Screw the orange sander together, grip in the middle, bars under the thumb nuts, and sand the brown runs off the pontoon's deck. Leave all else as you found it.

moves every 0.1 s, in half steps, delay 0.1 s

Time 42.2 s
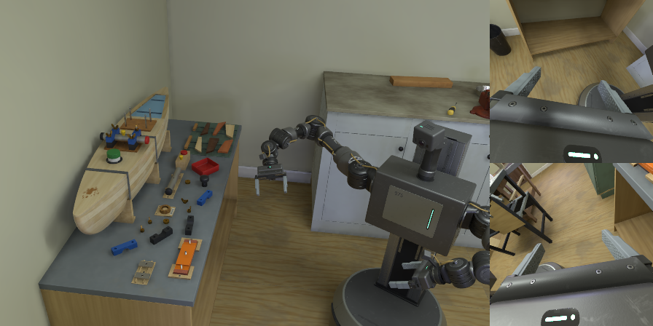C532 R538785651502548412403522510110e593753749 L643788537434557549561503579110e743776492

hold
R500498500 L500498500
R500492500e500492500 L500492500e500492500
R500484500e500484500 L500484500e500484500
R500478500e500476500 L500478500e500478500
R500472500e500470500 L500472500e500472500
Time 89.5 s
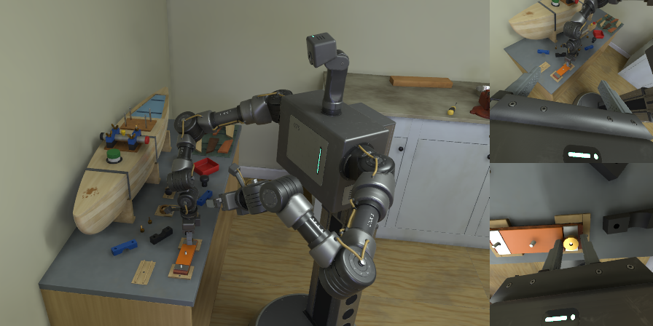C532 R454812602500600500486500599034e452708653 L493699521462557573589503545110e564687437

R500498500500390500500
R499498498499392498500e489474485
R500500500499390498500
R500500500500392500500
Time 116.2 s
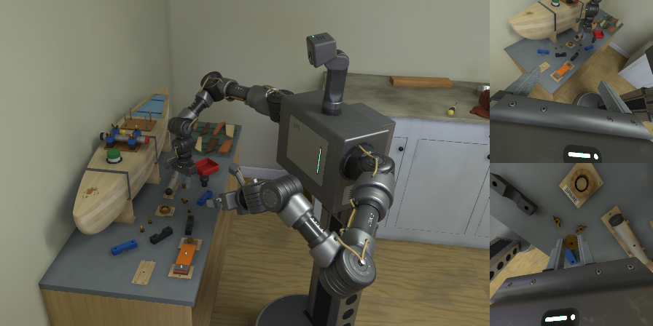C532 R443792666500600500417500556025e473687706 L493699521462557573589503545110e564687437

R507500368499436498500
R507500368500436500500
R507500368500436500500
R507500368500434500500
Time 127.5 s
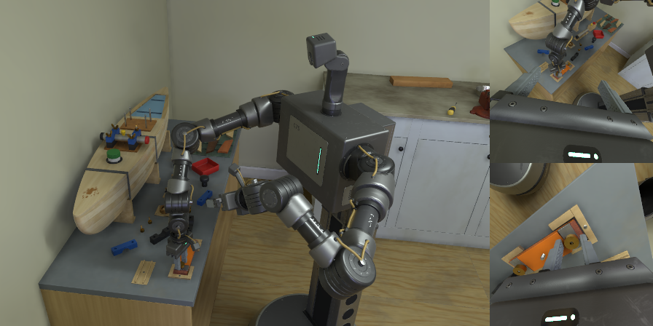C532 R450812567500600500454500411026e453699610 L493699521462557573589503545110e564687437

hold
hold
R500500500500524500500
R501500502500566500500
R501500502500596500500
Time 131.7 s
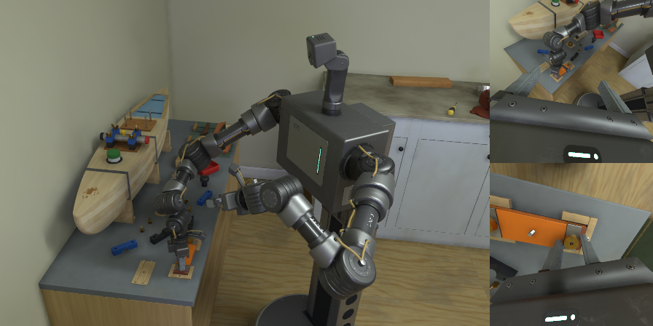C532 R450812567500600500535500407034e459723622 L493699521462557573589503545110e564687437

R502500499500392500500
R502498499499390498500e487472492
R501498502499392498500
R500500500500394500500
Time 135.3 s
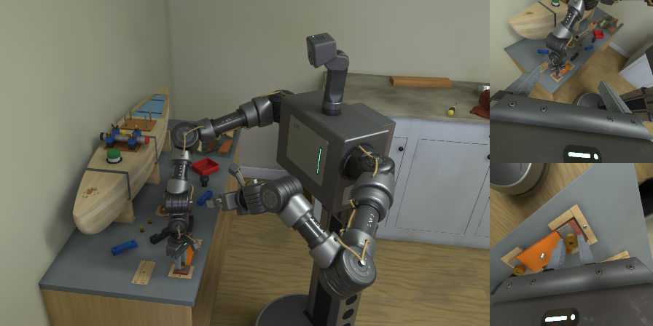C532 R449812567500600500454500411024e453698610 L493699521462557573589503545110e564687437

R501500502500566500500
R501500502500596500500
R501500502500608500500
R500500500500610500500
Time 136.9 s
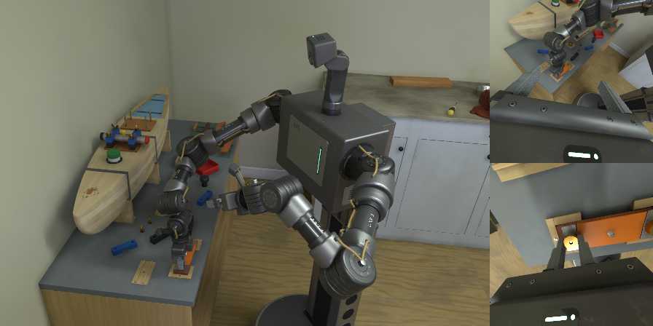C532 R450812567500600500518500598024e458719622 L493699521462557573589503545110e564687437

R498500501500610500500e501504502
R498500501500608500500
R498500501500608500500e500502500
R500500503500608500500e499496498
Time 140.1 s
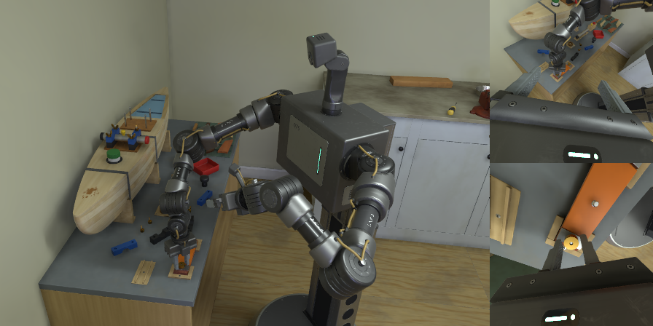C532 R450812567500600500576500565034e455711618 L493699521462557573589503545110e564687437

R501500502500392500500
R500498500500392500500
R500500500500392500500
R500500503500390500500
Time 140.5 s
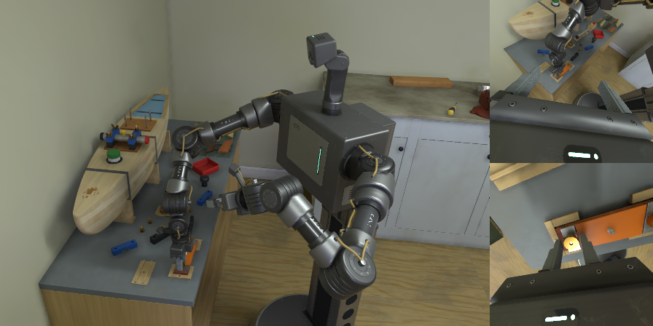C532 R450812567500600500508500600034e453705615 L493699521462557573589503545110e564687437

R500500503500392500500
R498500501500392500500e499492496
R500498500500392500500e500502503
R500500503500390500500e499504506
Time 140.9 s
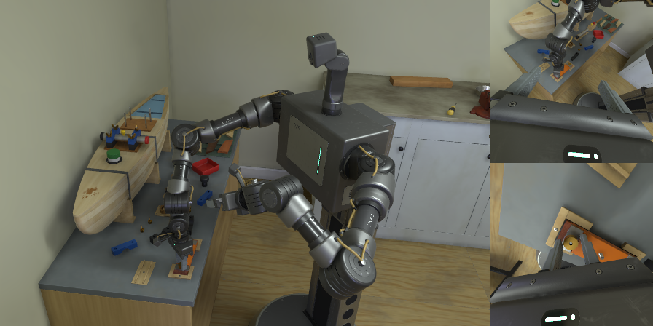C532 R450812567500600500435500576034e453701612 L493699521462557573589503545110e564687437

R498500501500390500500e500502503
R500500500500392500500e500498500
R500500500500392500500e500498497
R499500498500392500500e500500500
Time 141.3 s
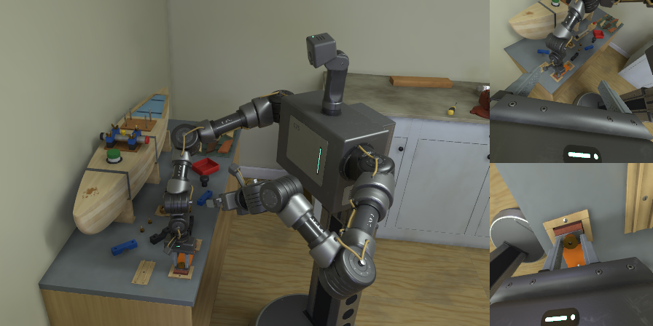C532 R450812567500600500400500508034e453701613 L493699521462557573589503545110e564687437

R500500500500392500500e500504500
R500500500500390500500e500498500
R497498500500390500500e500498497
R499500498500398500500
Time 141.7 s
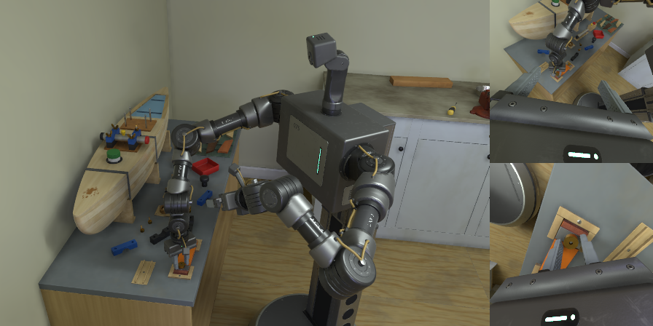C532 R450812567500600500424500435034e453701612 L493699521462557573589503545110e564687437

R500500500500436500500
R500500500500474500500
hold
R500500500500500500480
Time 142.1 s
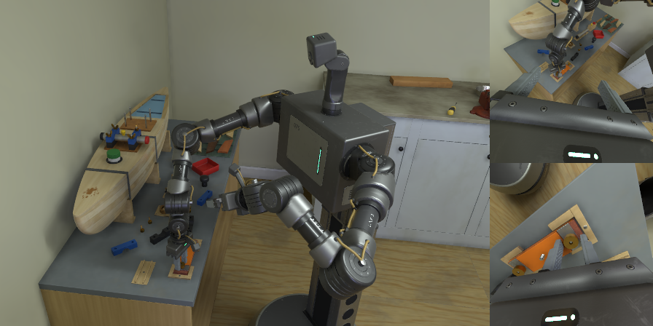C532 R449812567500600500455500411034e453700611 L493699521462557573589503545110e564687437

hold
hold
hold
R502498499500508500500
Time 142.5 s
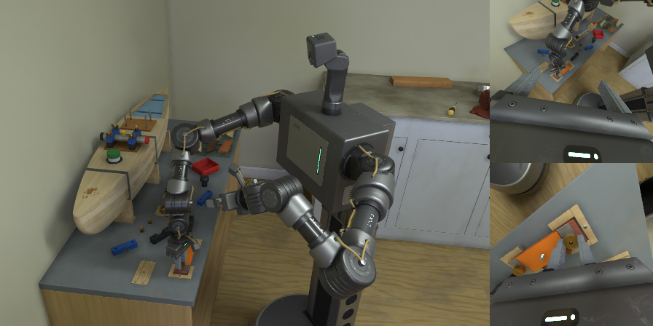C532 R449812567500600500454500411024e453700611 L493699521462557573589503545110e564687437

R502498499500544500500
R501498502500584500500
R500500503500606500500
R500500503500608500500
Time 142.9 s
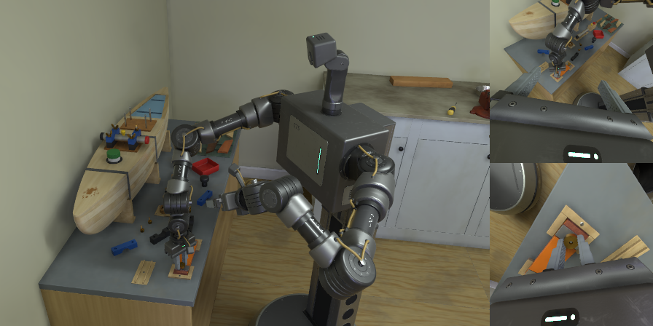C532 R450812567500600500423500436024e453702613 L493699521462557573589503545110e564687437

R501498502500608500500
R503498500500610500500
R503500500500610500500
R502500499500608500500
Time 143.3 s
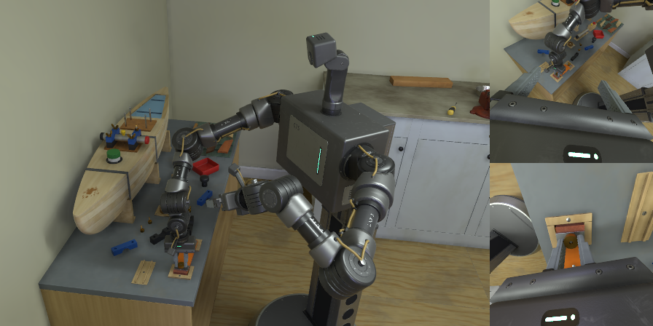C532 R450812567500600500400500509024e454708617 L493699521462557573589503545110e564687437

R500498500500608500500
R500498500500608500500
R500500500500610500500
R500500500500610500500
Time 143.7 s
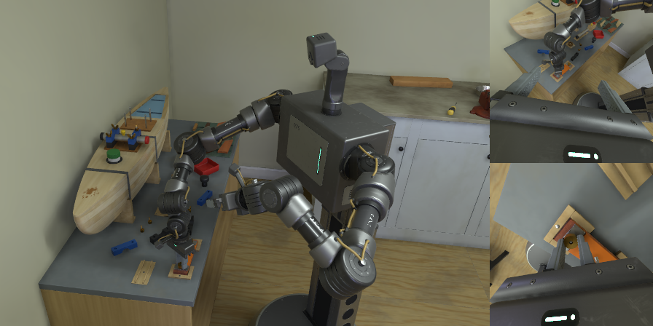C532 R450812567500600500435500576024e456714620 L493699521462557573589503545110e564687437

R500500500500610500500
R500500500500610500500
R497500500501608502500
R497500500501608502500e508516504
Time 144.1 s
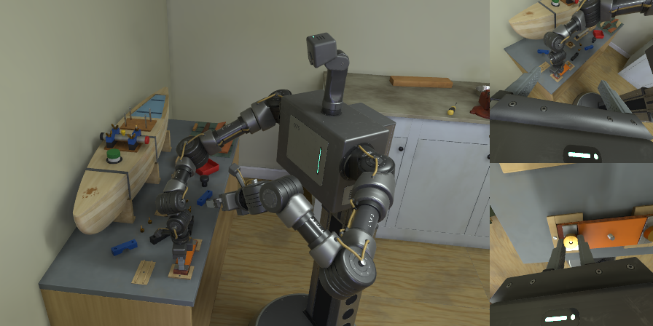C532 R450812567501600500509500600024e458719622 L493699521462557573589503545110e564687437

R498500501500610500500e502506499
R498500501500610500500e499498498
R498500501501608502500
R500500503501608502500e500502497
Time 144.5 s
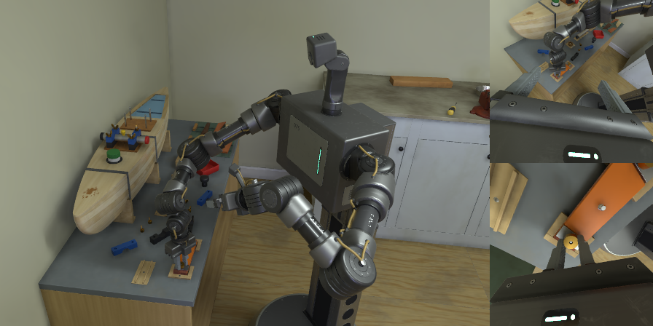C532 R450812566500600500577500564024e459721622 L493699521462557573589503545110e564687437

R500500503502608499500e499498498
R500500503502610499500e498494497
R500500503502610499500e500498500
R501498504500608500500e499500498
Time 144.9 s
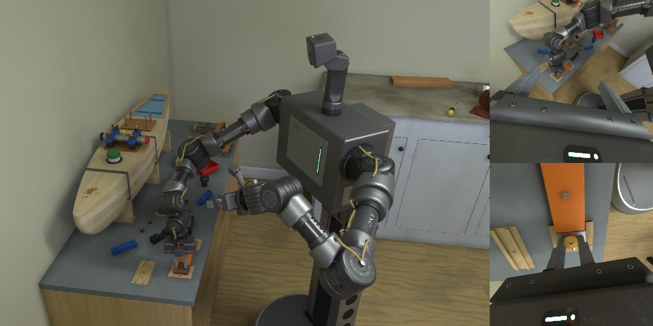C532 R450812566500600500600500491024e459721622 L493699521462557573589503545110e564687437

R502498503502608499500e501502502
R502500503502608499500e500500500
R502500503502608499500
R502500503502602499500
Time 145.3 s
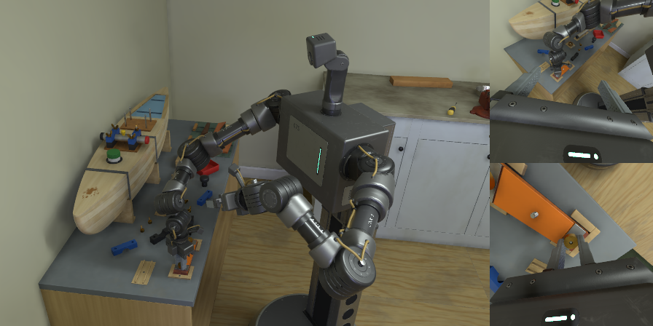C532 R449812566500600500564500423024e459722622 L493699521462557573589503545110e564687437

R502500503502564499500
hold
R501498502500504500500
hold
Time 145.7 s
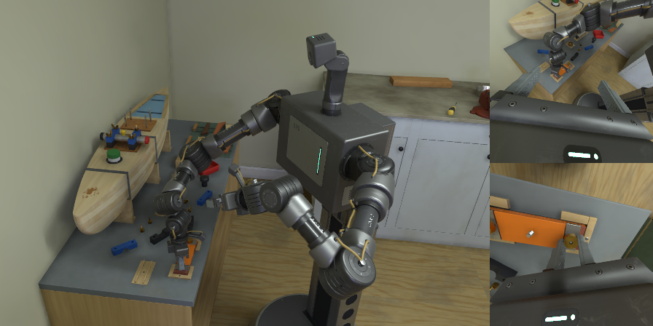C532 R449812567500600500530500405024e460724622 L493699521462557573589503545110e564687437

hold
R501500502502498499510
hold
R501498502500498500500
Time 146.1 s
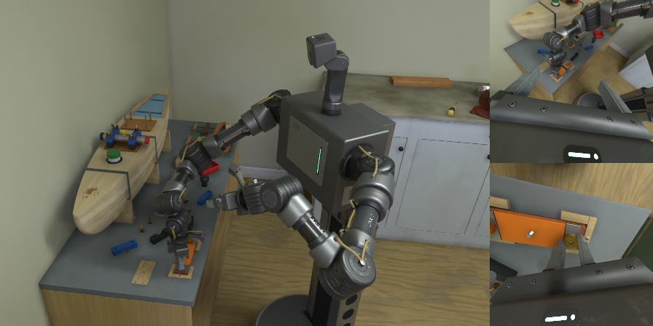C532 R449812567500600500530500405024e460724622 L493699521462557573589503545110e564687437

hold
R502500499500492500500
R502500499500456500500
R502500499500416500500
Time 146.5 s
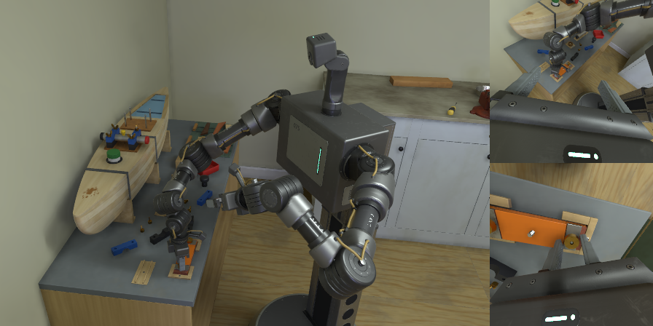C532 R450812567500600500535500406034e460724623 L493699521462557573589503545110e564687437

R502500499500396500500e487472492
R503500500500392500500
R500498500500390500500
R500500500500390500500
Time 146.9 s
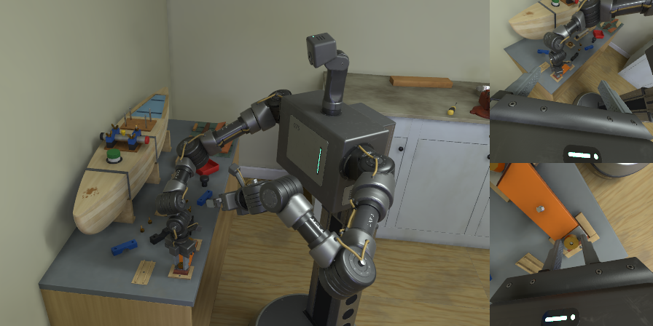C532 R450812567500600500589500455034e458720621 L493699521462557573589503545110e564687437

R502500499500392500500
R503498500500392500500
R501498502500392500500e489470488
R501500502500392500500
